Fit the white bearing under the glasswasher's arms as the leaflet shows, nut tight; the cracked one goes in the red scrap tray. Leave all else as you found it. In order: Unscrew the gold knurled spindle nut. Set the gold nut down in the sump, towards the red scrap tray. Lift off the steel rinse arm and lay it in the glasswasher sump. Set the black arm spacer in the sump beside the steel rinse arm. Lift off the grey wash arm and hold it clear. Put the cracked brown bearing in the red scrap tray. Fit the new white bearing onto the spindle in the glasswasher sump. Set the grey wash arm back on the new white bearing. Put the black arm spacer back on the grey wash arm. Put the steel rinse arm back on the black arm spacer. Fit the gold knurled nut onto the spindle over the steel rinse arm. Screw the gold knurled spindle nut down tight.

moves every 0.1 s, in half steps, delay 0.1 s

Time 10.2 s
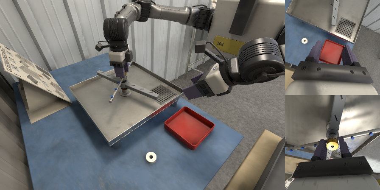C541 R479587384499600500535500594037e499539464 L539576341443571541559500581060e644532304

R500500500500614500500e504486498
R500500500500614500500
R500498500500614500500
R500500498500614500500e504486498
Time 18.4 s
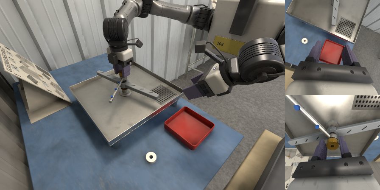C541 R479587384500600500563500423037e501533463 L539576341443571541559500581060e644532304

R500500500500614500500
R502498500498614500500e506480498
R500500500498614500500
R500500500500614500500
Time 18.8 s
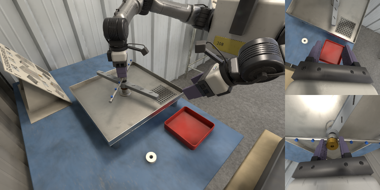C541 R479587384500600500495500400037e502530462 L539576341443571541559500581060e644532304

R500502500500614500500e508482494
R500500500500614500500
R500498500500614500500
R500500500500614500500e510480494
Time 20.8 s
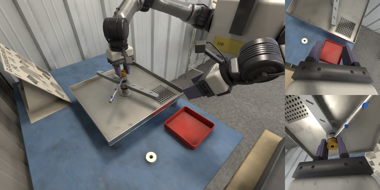C541 R479587384500600500424500435029e504526461 L539576342443571541559500581060e644532304

R498500500500386500500
R498500500500386500500
R498500500500386500500e494516504
R498500500500386500500
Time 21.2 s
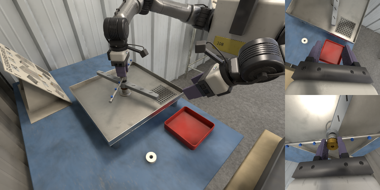C541 R479587384500600500508500400029e502530462 L539576342443571541559500581060e644532304

R498500500500384500500
R498500500500384500500e494516502
R498500498500386500500
R498500498500386500500e498508500
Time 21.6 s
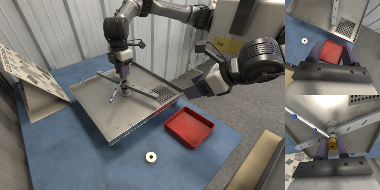C541 R479587384500600500573500431029e501533463 L539576342443571541559500581060e644532304

R498500498500386500500
R498500498500384500500
R498500498500386500500e496514500
R498500498500386500500
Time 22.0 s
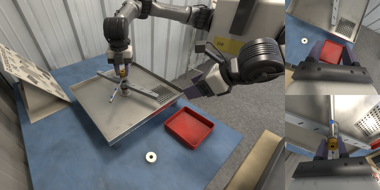C541 R479587384500600500598500518029e500536464 L539576342443571541559500581060e644532304

R500500498500386500500e498508500
R500500498500386500500
R500500498500386500500e498510498
R500500498500384500500
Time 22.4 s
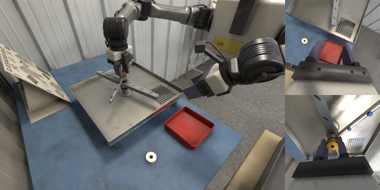C541 R479587384500600500553500585029e499538464 L539576342443571541559500581060e644532304

R500500500500384500500e498508500
R500500500500386500500
R500500500500386500500e500502502
R500500500500386500500
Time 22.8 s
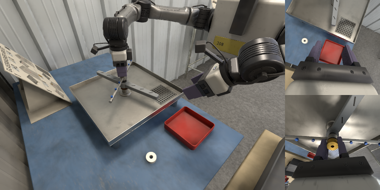C541 R479587384500600500472500596029e499540464 L539576341443571541559500581060e645532304

R500500500500394500500
R500500500500432500500
R500500500500474500500
hold
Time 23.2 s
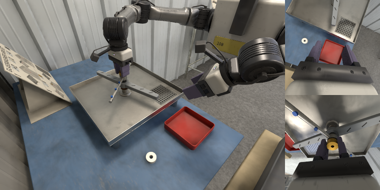C541 R479587384500600500428500570029e499541464 L539576341443571541559500581060e645532304

hold
R500500500500500502510
R500500500500500502508
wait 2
R500500500500508500500
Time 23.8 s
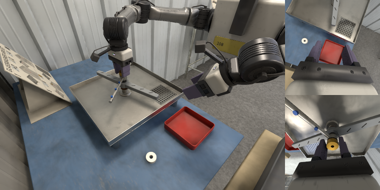C541 R479587384500600500428500570038e499541464 L539576341443571541559500581060e644532304

R500500500500546500500e502490500
R500500500500588500500
R500498500500610500500
R500502500500614500500e502492500
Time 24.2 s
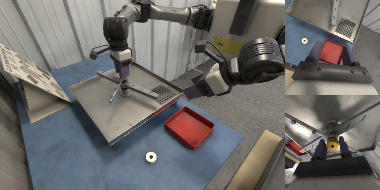C541 R479587384500600500454500589037e499540464 L539576341443571541559500581060e644532304

R500500500500614500500
R500500500500614500500
R500500500500614500500e502490498
R500500500500614500500
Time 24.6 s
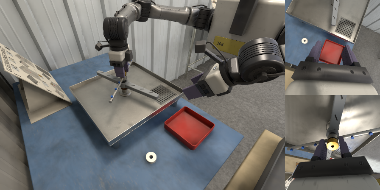C541 R479587384500600500545500589037e499538464 L539576341443571541559500581060e644532304

R500498500500614500500e504484498
R500500500500614500500
R500498500500616500500
R500500500500616500500e504486498
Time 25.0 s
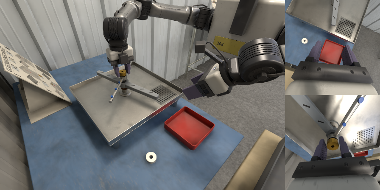C541 R479587384500600500593500537037e500536463 L539576341443571541559500581060e644532304

R500500500500614500500
R500500500500614502500
R500500500500614500500e504486498
R500500500500614500500
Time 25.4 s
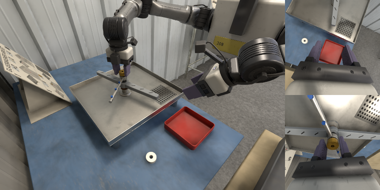C541 R479587384499600501584501446037e501533463 L539576341443571541559500581060e644532304

R500500500498614500500
R500500500500614500500e506484498
R500498500500616500500
R500498498500614500500
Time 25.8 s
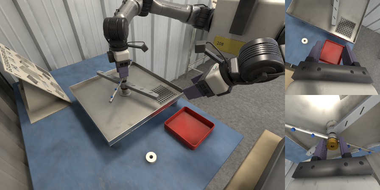C541 R479587384500600501517501401037e502530462 L539576342443571541559500581060e644532304

R500500500500614500500e508482496
R500500500500614502500
R500500500500614502500
R502500500498614500500e508480496
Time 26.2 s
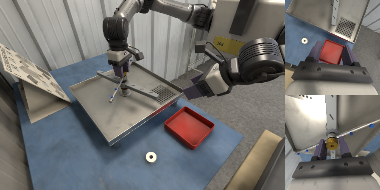C541 R479587384499600501438500422037e503527461 L539576341443571541559500581060e644532304

R500500500498614500500
R500500500500606500500
R500500500500568500500
R500500500500526500500
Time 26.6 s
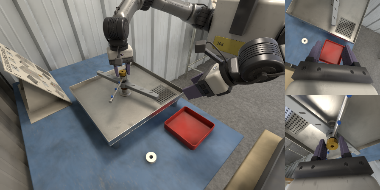C541 R479587384500600500402500481037e504524460 L539576341443571541559500581060e644532304

hold
R500500500500500500479
R500500500
hold
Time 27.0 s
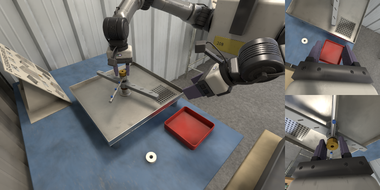C541 R479587384500600500400500493037e505524460 L539576341443571541559500581060e644532304

hold
hold
hold
R500500500500492500500
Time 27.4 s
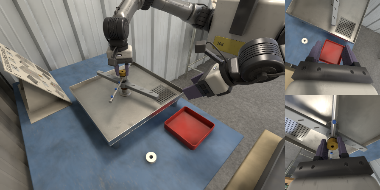C541 R479587384500600500400500493029e505524460 L539576341443571541559500581060e644532304

R500500500500454500500e498504502
R500500500500412500500
R500500500500390500500e492516506
R498500500500386500500
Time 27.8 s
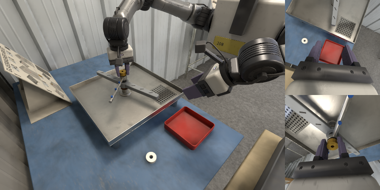C541 R479587384500600500412500452029e504526461 L539576341443571541559500581060e644532304

R498500500500386500500e494514506
R498500500500386500500
R498500500500384500500
R498500500500384500500e494516502
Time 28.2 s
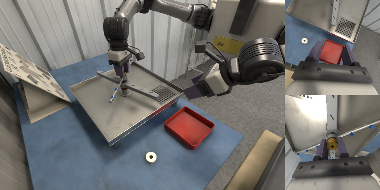C541 R479587384500600500477500403029e502530462 L539576342443571541559500581060e644532304

R498500500502386500500
R498500500500386500500
R498500500500386500500e496510502
R498500500502386500500
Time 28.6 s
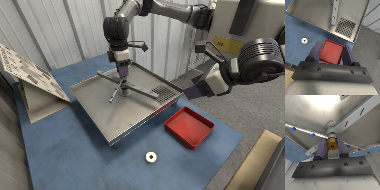C541 R479587384500600500557500418029e501532463 L539576342443571541559500581060e645532304

R498500498500386500500
R498500498500386500500e496514500
R498500498500386502500
R498500498500384502500
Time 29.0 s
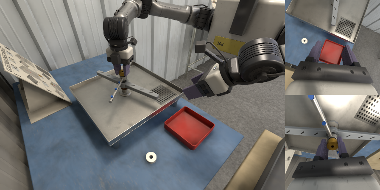C541 R479587384500600500597500476029e500535463 L539576342443571541559500581060e644532304

R498500498500384500500e498510500
R500500498500384500500
R500500498500386502500
R500500498500386500500e498510498
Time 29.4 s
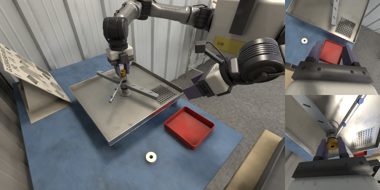C541 R479587384500600500576500565029e499538464 L539576342443571541559500581060e644532304

R500500498500386500500
R500500500500384502500e498506500
R500500500500386500500
R500500500500386500500e500502502
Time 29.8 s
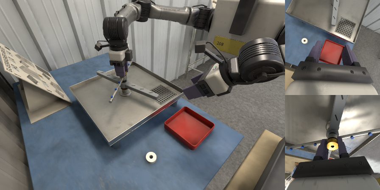C541 R479587384500600500503500600029e499540464 L539576341443571541559500581060e644532304

R500500500500386500500
R500500500500392500500
R500500500500430500500
hold
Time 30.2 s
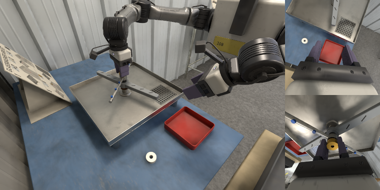C541 R479587384500600500431500573029e499541464 L539576341443571541559500581060e645532304

hold
hold
R500500500500500500510
R500500500500500500508
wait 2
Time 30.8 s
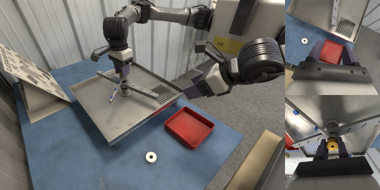C541 R479587384500600500428500570031e499541464 L539576341443571541559500581060e644532304

hold
hold
R500500500500526500500
R500500500500570500500e502490500
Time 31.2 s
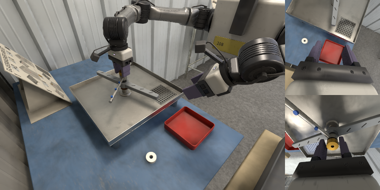C541 R479587384500600500433500574037e499541464 L539576341443571541559500581060e644532304

R500500500500602500500
R500498500500612500500
R500500500500614500500e502490500
R500500500500614500500
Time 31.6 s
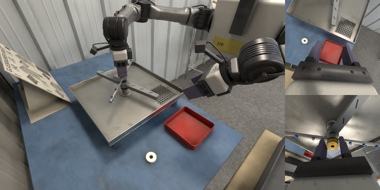C541 R479586384500600500494500600037e499540464 L539576341443571541559500581060e644532304

R500500500500614500500e502490498
R500500500500616500500
R500500500500614502500e504486500
R500500500500614500500
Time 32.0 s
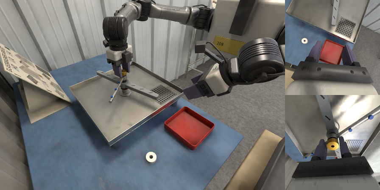C541 R479587384500600500571500571037e499538464 L539576341443571541559500581060e644532304

R500500500500614500500e504486498
R500500500500614500500
R500500500500614500500
R500500500500614500500e504486498
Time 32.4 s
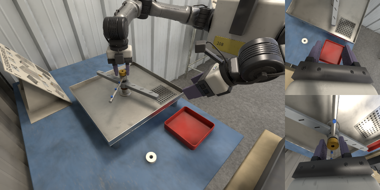C541 R479587384500600500600500496037e500535463 L539576341443571541559500581060e645532304

R500500500500614500500
R500498500500616500500
R500500500500616500500e506484498
R500500500498614500500
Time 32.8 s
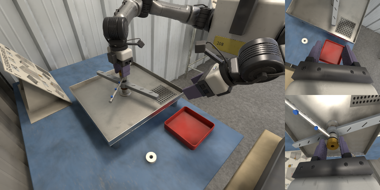C541 R479587384500600501563500423037e501533463 L539576341443571541559500581060e644532304

R500500500498614500500
R500500500500614500500e506484496
R500500500500614500500
R500500500500614500500
